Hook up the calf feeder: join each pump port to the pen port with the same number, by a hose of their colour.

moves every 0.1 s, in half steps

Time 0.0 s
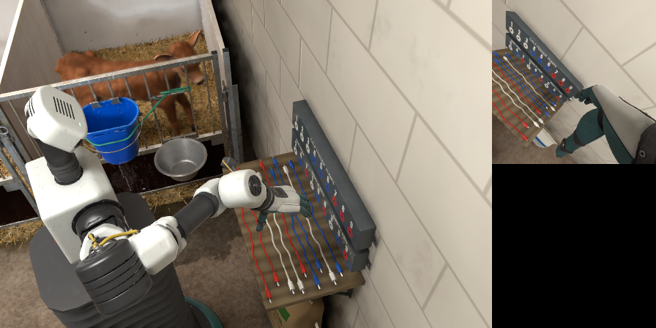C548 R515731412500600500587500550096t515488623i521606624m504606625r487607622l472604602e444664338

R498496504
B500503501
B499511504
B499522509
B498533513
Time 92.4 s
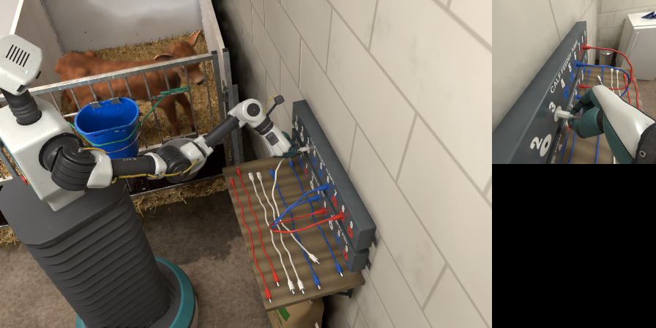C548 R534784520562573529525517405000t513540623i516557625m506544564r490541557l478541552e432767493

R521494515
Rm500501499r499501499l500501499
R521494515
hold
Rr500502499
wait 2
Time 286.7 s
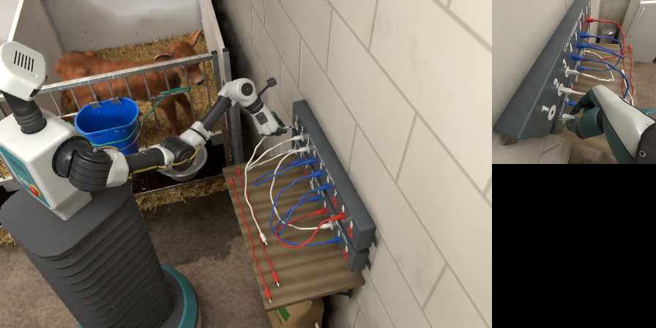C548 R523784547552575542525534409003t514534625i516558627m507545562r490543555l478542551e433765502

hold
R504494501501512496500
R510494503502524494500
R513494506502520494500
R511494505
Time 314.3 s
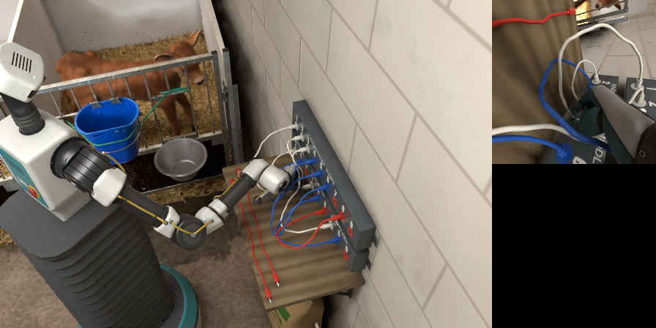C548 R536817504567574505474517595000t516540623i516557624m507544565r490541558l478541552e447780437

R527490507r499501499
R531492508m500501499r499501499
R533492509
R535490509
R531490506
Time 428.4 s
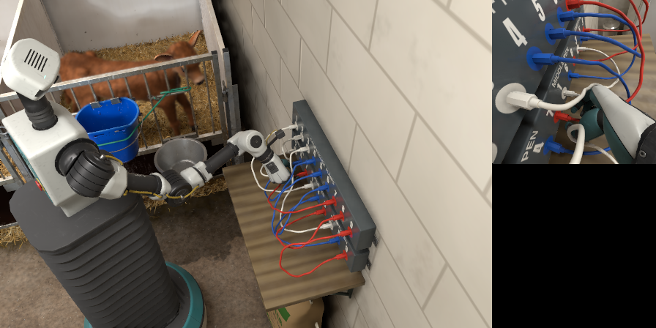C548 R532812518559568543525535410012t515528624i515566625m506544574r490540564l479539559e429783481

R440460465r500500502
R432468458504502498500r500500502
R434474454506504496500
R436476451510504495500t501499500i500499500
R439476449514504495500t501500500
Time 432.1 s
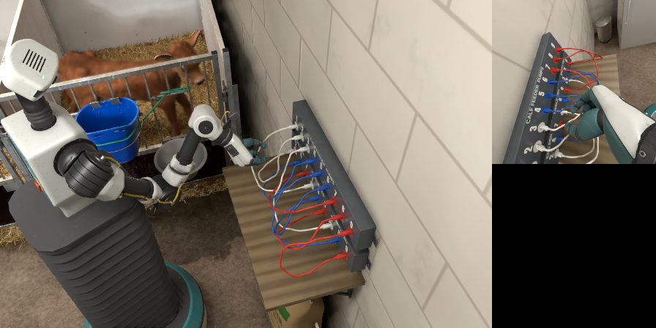C548 R506762498571550550523550417011t516528625i515565625m506544574r490540566l479539560e420789480

done
